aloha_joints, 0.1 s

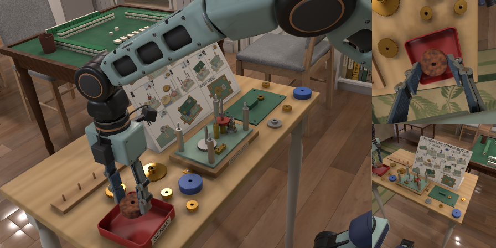R joints -49 48 -42 82 33 62 101, 559 218 78, 0 -2 -100, -98 18 -1, 57. Torso joints 280. Camera 189 698 611, 36 -77 -53, -92 -37 -10
[-0.861, 0.845, -0.742, 1.439, 0.582, 1.091, 1.767, 0.41, 0.280]

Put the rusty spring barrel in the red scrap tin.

[-0.858, 0.851, -0.731, 1.441, 0.590, 1.074, 1.760, 0.36, 0.280]
